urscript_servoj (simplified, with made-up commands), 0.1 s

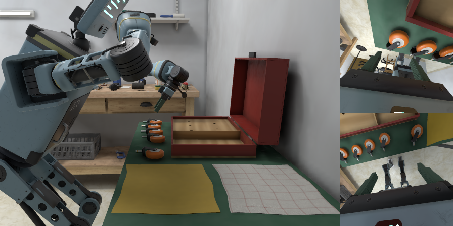R joints 131 26 -60 119 -64 114 -79, 352 -98 1073, 0 0 -100, 0 -100 0, 110. L joints 124 45 -95 96 119 -106 56, 433 242 891, -55 -3 -83, 4 -100 0, 79. Torso joints 345. Base. Camera 471 -1185 1150, 2 98 -19, 100 -2 0
right: servoj([2.2828, 0.4481, -1.0454, 2.0777, -1.1169, 1.9969, -1.3711])
right: rq_move(0)
left: servoj([2.1631, 0.7854, -1.6666, 1.6743, 2.0782, -1.8474, 0.9794])
left: rq_move(72)
set_torso([0.345])
set_base([0.000, 0.000, 0.0000])

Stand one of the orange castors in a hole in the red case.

left: servoj([2.1421, 0.7796, -1.6717, 1.6659, 2.0615, -1.8383, 0.9662])
